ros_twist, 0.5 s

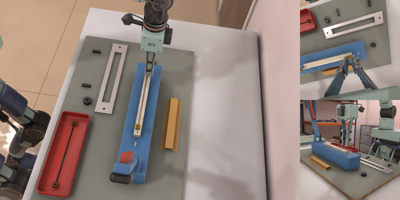R 596 114 151, -1 -1 -100, -1 100 -1, 13. Base. Camera 635 -595 988, -2 58 -82, 99 14 7

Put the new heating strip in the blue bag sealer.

twist: {linear: {x: 0.003, y: 0.000, z: -0.015}, angular: {x: 0.00, y: 0.00, z: 0.00}}
gripper: {position: 0.009}
cmd_vel: {linear: {x: 0.000, y: 0.000}, angular: {z: 0.000}}
